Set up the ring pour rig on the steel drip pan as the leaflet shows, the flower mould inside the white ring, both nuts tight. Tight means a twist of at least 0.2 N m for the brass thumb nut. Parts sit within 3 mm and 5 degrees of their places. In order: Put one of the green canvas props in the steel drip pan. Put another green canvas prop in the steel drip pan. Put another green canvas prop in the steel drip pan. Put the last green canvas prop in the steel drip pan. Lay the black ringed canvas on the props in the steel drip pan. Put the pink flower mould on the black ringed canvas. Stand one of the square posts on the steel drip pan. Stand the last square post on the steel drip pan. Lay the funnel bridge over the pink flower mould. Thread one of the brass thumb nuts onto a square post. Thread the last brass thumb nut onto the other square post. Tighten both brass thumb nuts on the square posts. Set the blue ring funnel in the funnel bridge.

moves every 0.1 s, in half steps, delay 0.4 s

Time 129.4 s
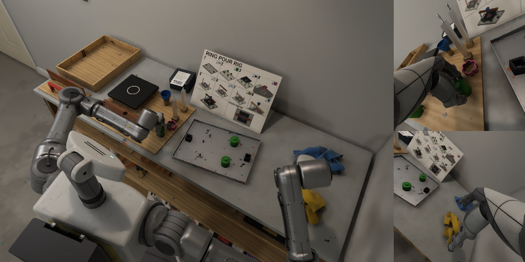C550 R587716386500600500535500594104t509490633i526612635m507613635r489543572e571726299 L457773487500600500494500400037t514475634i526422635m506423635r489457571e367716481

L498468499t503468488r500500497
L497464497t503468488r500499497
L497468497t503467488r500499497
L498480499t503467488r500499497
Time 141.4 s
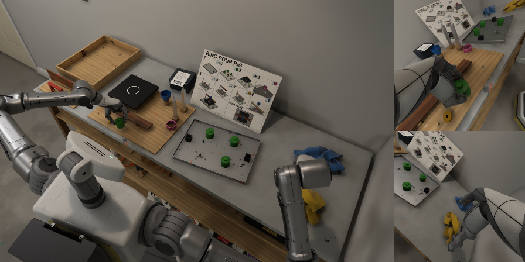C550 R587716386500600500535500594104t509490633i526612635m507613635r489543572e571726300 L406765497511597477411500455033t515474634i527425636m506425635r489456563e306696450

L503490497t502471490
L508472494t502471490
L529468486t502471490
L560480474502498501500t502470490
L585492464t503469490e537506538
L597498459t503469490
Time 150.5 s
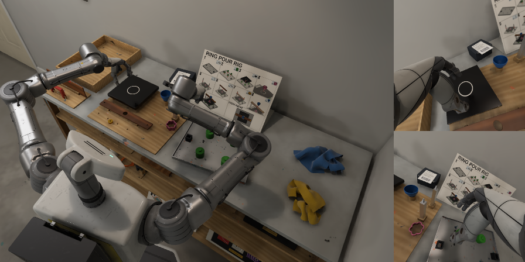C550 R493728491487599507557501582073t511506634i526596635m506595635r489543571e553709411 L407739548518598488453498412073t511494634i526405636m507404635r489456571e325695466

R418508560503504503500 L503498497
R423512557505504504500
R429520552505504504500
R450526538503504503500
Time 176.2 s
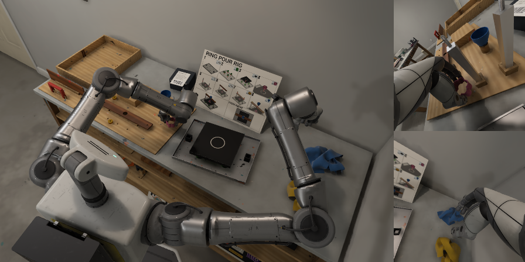C550 R596697429500600501574499567046t514520634i525582635m506582635r489543571e578687332 L469769499500600500590500456042t514479634i526421635m507420635r489454560e413683472

L529456458500530500500t503468491
L535478452500536500500t502468491
L537492450500538500500t502468491
L537494450500536500500t502468491
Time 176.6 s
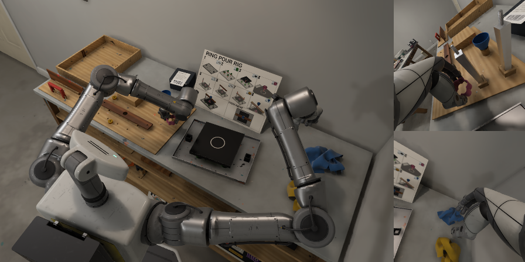C550 R596697429500600500574500567046t514520634i525582635m506582635r489543571e578687332 L471762497500600500588500453042t514479634i526421635m507420635r489453560e412678471

L537492452498536499500t502468491
L536492454498538499500t502468491
L540492455500538500500t502468491
L541492460500536500500t502468491
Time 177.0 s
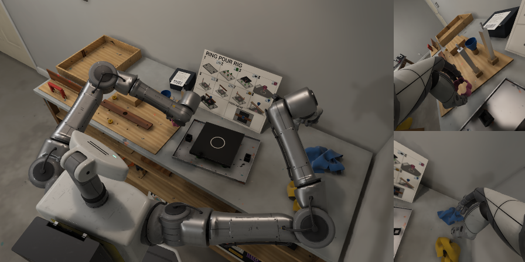C550 R596697429500600501574500567046t514520634i525582635m506582635r489543571e578687332 L478756488500600500573500432042t514479634i526421635m507420635r489453560e414672467

L543492465499536498500t502468491e520496487
L547492468499536498500t502468491
L548492472500536500500t502468491
L548492477501538498500t502468491
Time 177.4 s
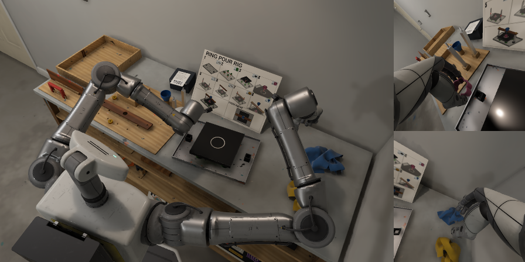C550 R596697429500600501574499567046t514520634i525582635m506582635r489543571e578687332 L487755478499600500551501414042t514479634i526421635m507420635r489453560e418671465

L552492480499538498500t502468491
L553492482499536498500t502468491
L554492484501536498500t502468491
L556494487501538498500t502468491e522508490
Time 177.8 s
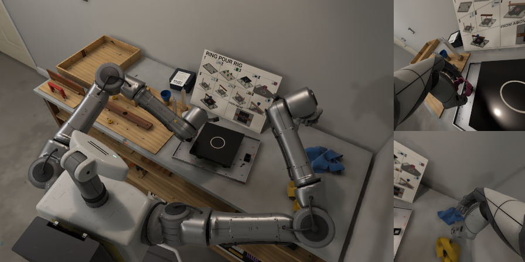C550 R596697429500600501574499567046t514520634i525582635m506582635r489543571e578687332 L498753471499600500526500403042t514479634i526421635m507420635r489453560e423670462

L557492489501538498500t502468491
L555494489501536498500t502468491
L549512489499532498500t502468491
L540530493499526498500t502468491
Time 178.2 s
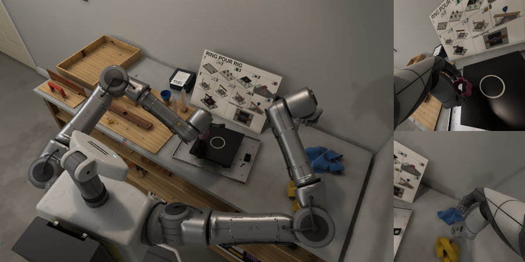C550 R596697429500600501574499567046t514520634i525582635m506582635r489543571e578687332 L510752467499600500498500400042t514479634i526421635m507420635r489453560e427672461

L522536496501516498500t502468491
L504532499t502468491
L496520499t502468491
Lt502468491
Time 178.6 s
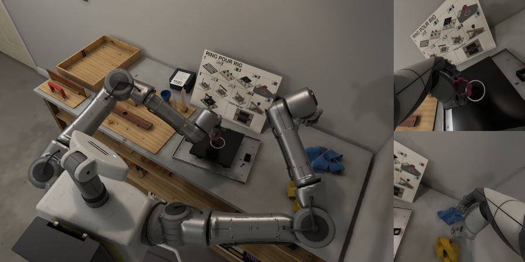C550 R596697429500600501574499567046t514520634i525582635m506582635r489543571e578687332 L523752465498600500471499404042t514479634i526421635m507420635r489453560e431675459

Lt502468491m499515496
Lt502468491
L498498499t502468491
Lt502469491
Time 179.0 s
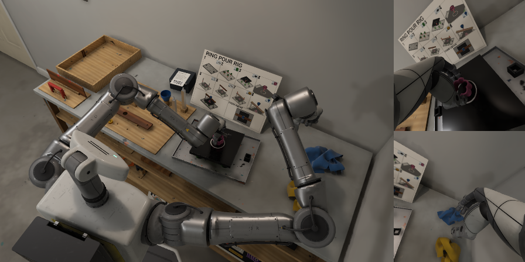C550 R596697429500600501574500567046t514520634i525582635m506582635r489543571e578687332 L526759464499600500464500407042t514479634i526421635m507420635r489453560e433680459

Lt502469491
L496500499502502501500t502469491
L498502499506502502500t502469491
L499506498t502469491
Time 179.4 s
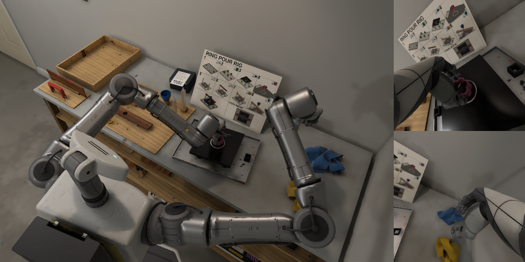C550 R596697429500600501574499567046t514520634i525582635m506582635r489543571e578687332 L526759465499600500465500406042t514479634i526421635m507420635r489453560e433680459

L499510498t502469491
L496512499t502469491
L496510499t502469491
L496506499t502469491
